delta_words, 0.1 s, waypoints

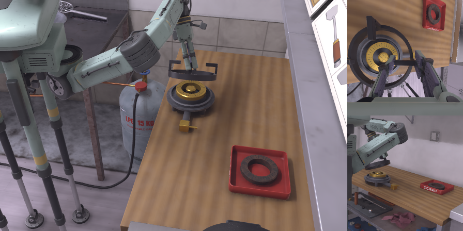R 81 700 1179, 24 86 -45, -16 -43 -89, 47. Base. Camera 912, 1 63 78, 100 -2 0

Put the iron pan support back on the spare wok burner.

R left 2 down 21 tipaway 1 close 10 B499500500
